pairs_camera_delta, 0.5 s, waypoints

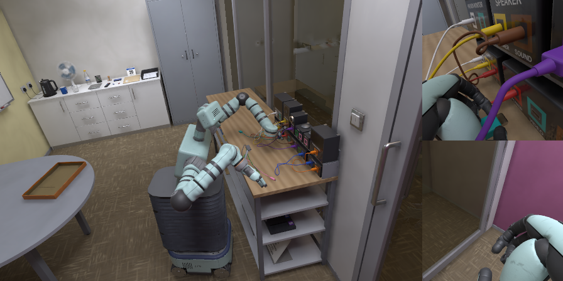R 229 189 1176, 59 58 55, 37 42 -83, 13, tips 14 21 90, 14 57 91, 5 37 62. L 489 -18 1849, 66 59 47, 14 52 -84, 8, tips 14 -23 92, 15 -51 92, 5 -38 53. Base. Camera 1013, -13 -86 -49

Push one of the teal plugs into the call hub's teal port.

R: position x=+0 y=+0 z=+0 grip=-1 thumb thumb_x=+0 thumb_y=+0 thumb_z=+0 index index_x=+0 index_y=+0 index_z=+0 middle middle_x=+0 middle_y=+0 middle_z=-1 | L: position x=+0 y=+0 z=+0 grip=-8 thumb thumb_x=+4 thumb_y=-25 thumb_z=-16 index index_x=+6 index_y=+23 index_z=-16 middle middle_x=+0 middle_y=+0 middle_z=+0 | base forward=+0 left=+0 turn_left=+0.0
